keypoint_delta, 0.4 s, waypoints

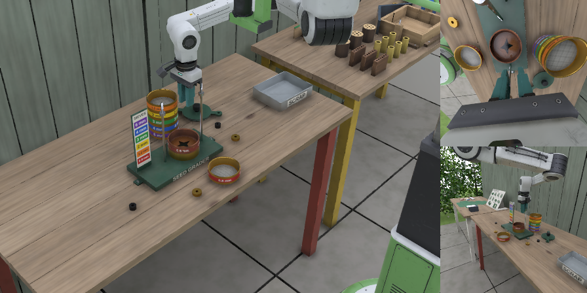R -94 999 1521, -1 100 1, -73 -1 68, 20. Base. Camera 1201, 1 62 79, 100 -1 0

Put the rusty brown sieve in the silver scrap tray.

R535554441507501505497501492 B500500500
